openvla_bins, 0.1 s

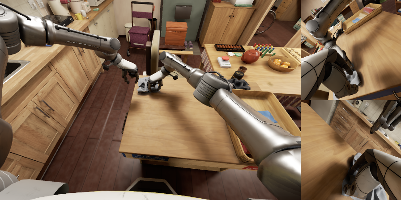R 29 -71 858, -3 63 78, -99 10 -11, 16, tips 15 28 134, 17 73 135, 7 47 80, -11 43 71. L -112 -111 740, 0 63 77, -99 9 -7, 16, tips 15 -28 135, 16 -74 136, 7 -47 80, -11 -43 72. Base. Camera 637, 0 -63 -78

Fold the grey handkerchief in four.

128 128 129 128 128 128 0 130 138 123 130 118 123 128 128 127 128 128 128 128 128 128 128 128 128 41 128 128 128 128 128 128 128 128 128 128 128 128 128 128 128
